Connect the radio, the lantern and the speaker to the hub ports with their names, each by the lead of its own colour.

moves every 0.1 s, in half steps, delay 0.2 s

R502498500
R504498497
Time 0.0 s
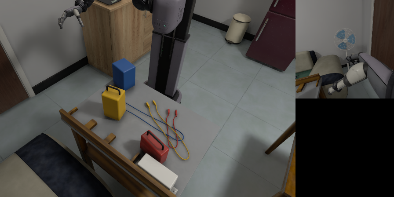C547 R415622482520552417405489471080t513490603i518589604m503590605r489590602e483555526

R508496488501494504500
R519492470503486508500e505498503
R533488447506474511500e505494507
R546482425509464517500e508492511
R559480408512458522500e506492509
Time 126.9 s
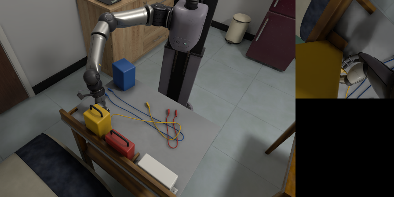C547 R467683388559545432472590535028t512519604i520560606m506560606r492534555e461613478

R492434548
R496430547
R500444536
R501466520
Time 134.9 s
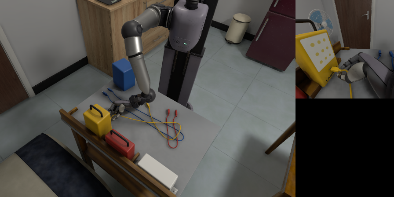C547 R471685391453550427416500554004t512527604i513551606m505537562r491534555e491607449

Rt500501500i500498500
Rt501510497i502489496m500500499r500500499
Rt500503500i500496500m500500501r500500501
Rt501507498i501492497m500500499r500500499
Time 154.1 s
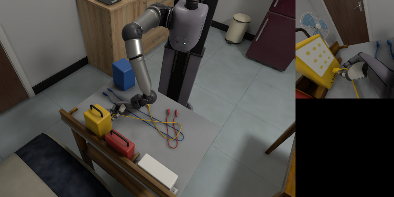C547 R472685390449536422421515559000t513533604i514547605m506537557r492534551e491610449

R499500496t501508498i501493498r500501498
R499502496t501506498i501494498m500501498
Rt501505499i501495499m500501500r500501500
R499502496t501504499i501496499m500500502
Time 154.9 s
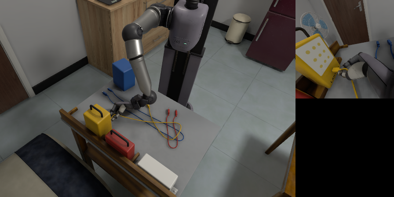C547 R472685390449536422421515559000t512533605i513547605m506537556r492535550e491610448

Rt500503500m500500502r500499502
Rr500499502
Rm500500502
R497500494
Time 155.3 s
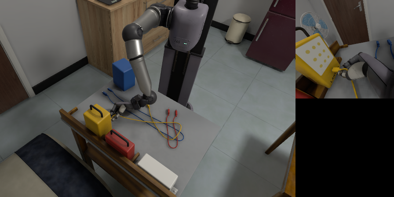C547 R472685390449536422421515559000t512532605i513547606m506537559r492534553e491610448

Rt501504499
R495500493
Rr500500501
R494500491
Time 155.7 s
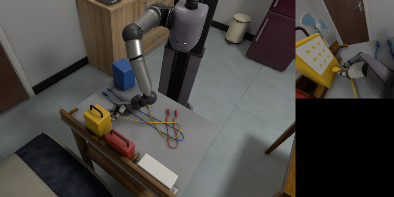C547 R472685390449536422421515559000t512533605i513547606m506537560r492534554e491610448

R494500489
R494500489
Rm499500501
hold
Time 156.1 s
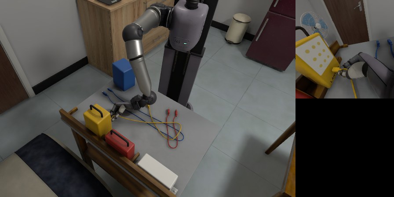C547 R471686390449536422421515559000t512533605i513547606m506537560r492534555e491611448

hold
hold
R497500492
R495500493
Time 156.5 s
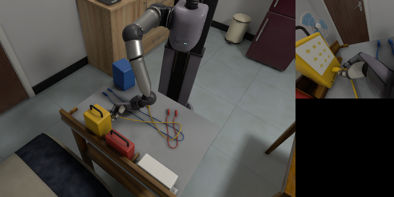C547 R471686389449536422421515559000t512533605i513547606m505537561r492534555e491611448

R494500491
R494498491
hold
R494498491
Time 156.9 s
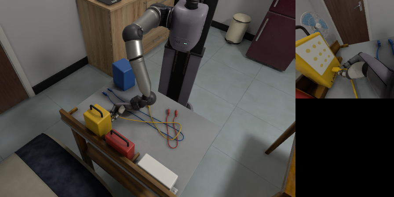C547 R471686389449536422421515559000t512533605i513547606m505537561r492534555e491611448

hold
hold
R497498494
R497498496
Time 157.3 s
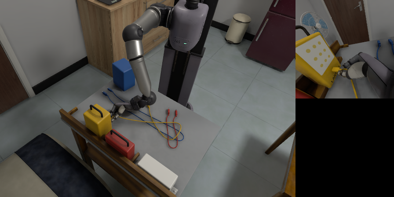C547 R471686389449536422421515559000t512533605i513547606m505537561r492534555e491611448

R500498500
R502498502
hold
hold
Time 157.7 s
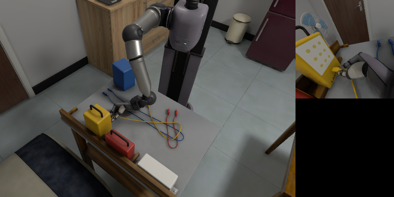C547 R471686389449536422421515559000t512533605i513548606m505537561r492534555e491611448

hold
Rt500502499
Rt501498499i500501499
Rt501493499i500505499m500500501r500500501
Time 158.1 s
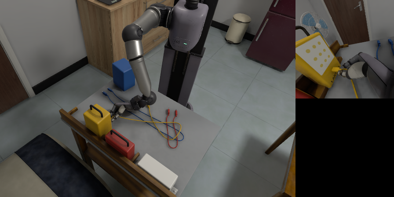C547 R471686389449536422421515559000t512533605i513548606m505537561r492534555e491611448

Rt500492499i499507499
Rt500493500
hold
Rt500499500
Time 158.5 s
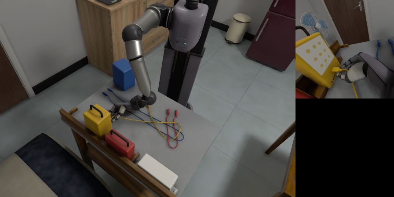C547 R471686389449536422421515559006t512526604i513552605m505537562r492534555e491611448

hold
hold
hold
hold
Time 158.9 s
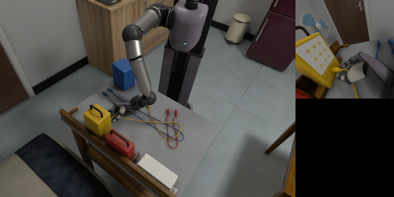C547 R471686389449536422421515559008t512524604i513554605m505537562r492534555e491611448

hold
R503492504
R505482507
R513464516
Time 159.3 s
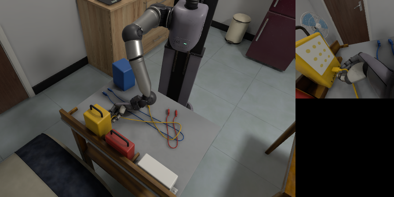C547 R471686389449536422421515559008t512525604i513554605m505537562r492534555e491611448

R521444527
R529432536
R532428541
R527442536
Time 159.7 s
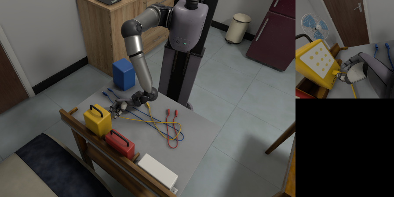C547 R473680392449536422421515559008t512525604i513554605m505537562r492534555e490606449

hold
R508486509
R502496502
hold
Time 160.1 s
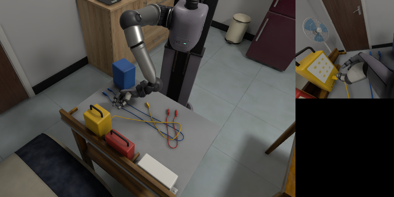C547 R477671397449536422420515559008t512525604i513554605m505537562r492534555e489597452

hold
Rt500498501i500503501m500500501
Rt500486502i500518501m500502508r500500505
Rt498466498i499536495m498523529r499508525
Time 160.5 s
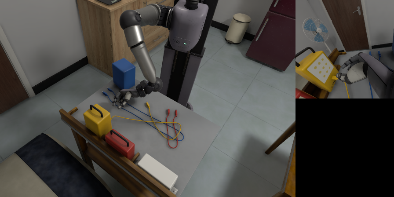C547 R477671397449536422421515559008t512524604i513554605m505537562r492534555e489597452

Rt500455490i502542489m498555532r497540540
Rt499461485i503536485m498567517r498564529
Rt501476486i505521489m500548500r499562507
Rt501489491i504510493m501522494
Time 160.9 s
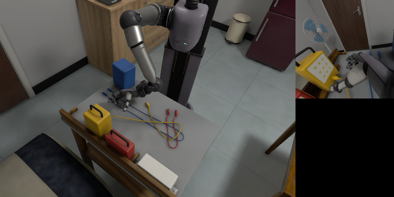C547 R477671397449536422421515559080t512486601i513595599m503573598r490555593e489597452

Rm501509495r501515494
Rr500509495
R502484500t500506505i500491507m500496504r500498503
R502456500t500510508i500490509m500491508r500497503
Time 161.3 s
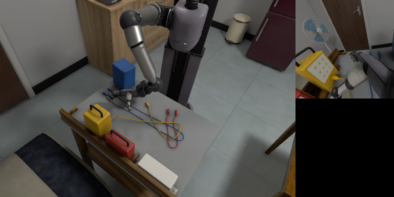C547 R477671397449536422421515559080t513469590i518610590m503609592r490606591e489597452

R502424502t500506505i500499500m500499500
R502396502t500512506i500495502m500497501r500496503e482436538
R502388502t500499499i500497502m500496503r500496503
R500394502t500498499i500498503m500496504
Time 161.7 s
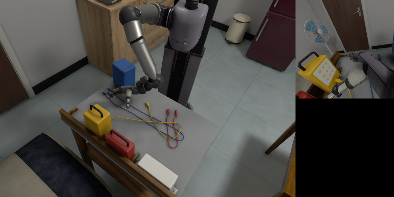C547 R477663397449536422421515559080t513477596i518603595m503605595r490604593e488593454

R502420500t500498499i500499501m500497502
R502454500t500507503i500494502m500497501
R502480500t501521507i500487505m500493502
Rt500501500i500500501m500501500
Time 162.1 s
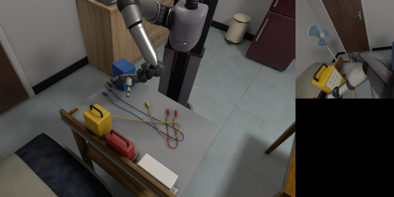C547 R477647397449536422421515559080t513479597i518600598m503600599r490601596e486582461

Rt500493497i500506498m500502500
Ri500507497m500503499
hold
B497496503
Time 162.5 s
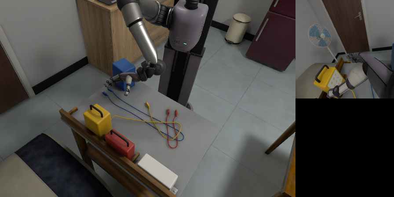C547 R477646397449536422421515559080t513482598i518598599m503599599r490601596e486581462

Rt500499500 B493489509
B487481515
B483473521
B478466527
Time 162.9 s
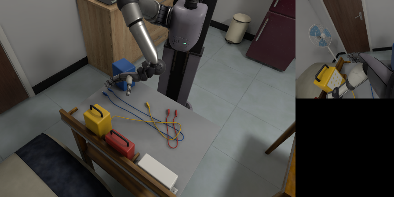C547 R478646398450536421420515558080t513479597i518600598m503600599r490601596e485581463

B474460533
B470454538
B467448541
B465444544
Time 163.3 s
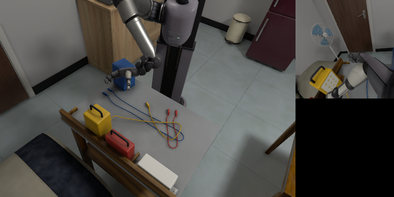C547 R477646406457536417415515551080t513479598i518600598m503600599r490601596e479581469

B463441547
B462439549
B462438549
B462439549
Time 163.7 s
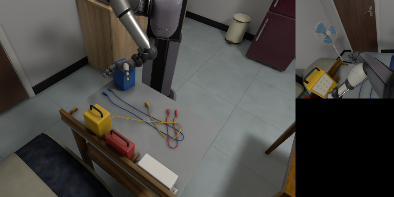C547 R474646417468536412409515539080t513479598i518600598m503600599r490601596e469581480

B463440548
B464443546
B466446543
B469451540
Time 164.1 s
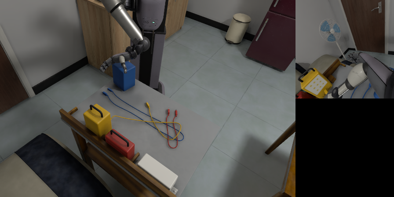C547 R470646429481536409405515526080t513479598i518600598m503600599r490601596e456581490

B473457535
B476463530
B480470524
B485477519
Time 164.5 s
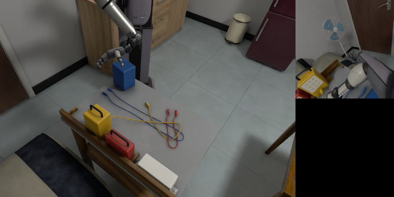C547 R465646437491536407402515515080t513479598i518600598m503600599r490601596e445581497

B490485512
B495493506
hold
hold
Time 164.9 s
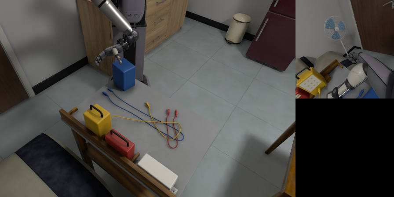C547 R463646441496536407402515510080t513479598i518600598m503600599r490601596e438581500

hold
hold
hold
hold
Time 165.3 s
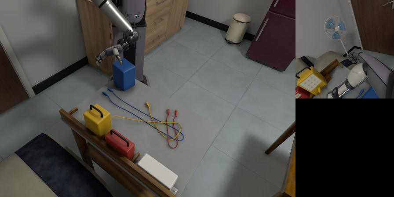C547 R464646440496536407402515510080t513479598i518600598m503600599r490601596e438581500

hold
R508500511513490506500
R514500522528478511500
R524500534546466518500
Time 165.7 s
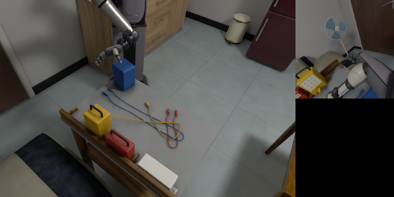C547 R464646440496536407402515510080t513479598i518600598m503600599r490601596e438581500

R530502542555458523500
R534504545560454530500
R536504544561452534500
R538504544559450538500
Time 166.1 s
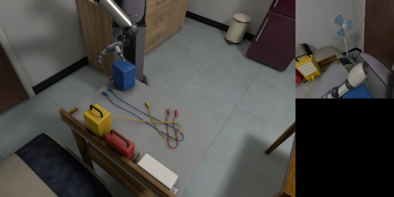C547 R468647446508559419400504493080t513479598i518600598m503600599r490601596e435577503

R538502544556450543500
R540504546553450548500
R540504546547452551500
R537508540541456548500
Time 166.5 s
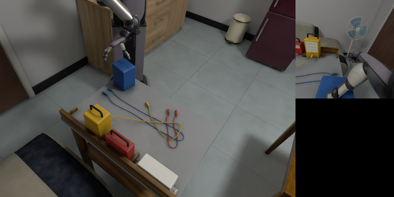C547 R474649454510584447407489464080t513479598i518600598m503600599r490601596e434572506

R532510533532464541500
R520508523521476527500
R510504512
hold
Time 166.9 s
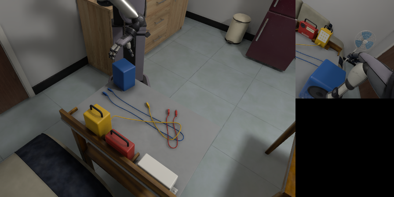C547 R479651462497595469424477439080t513479598i518600598m503600599r490601596e440570507

hold
hold
R504516497
R505536495500498500500
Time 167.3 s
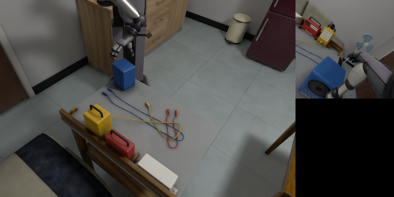C547 R480651463494596471427476436080t513479598i518600598m503600599r490601596e442570507

R505556491500496500500
R504562487
R500560488
R500550488
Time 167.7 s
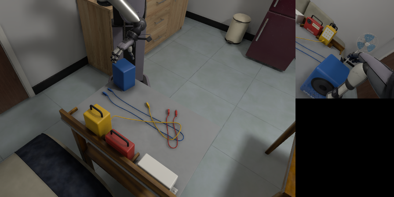C547 R480657461495596471428476435080t513479598i518600598m503600599r490601596e444573505

R499532492
hold
hold
hold
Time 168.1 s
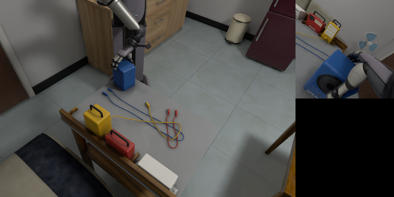C547 R480665459495596471428476435080t513479598i518600598m503600599r490601596e447578502

hold
R502498502t500505503i500494504m500496503r500496503
hold
Ri500493504m500496503r500495503
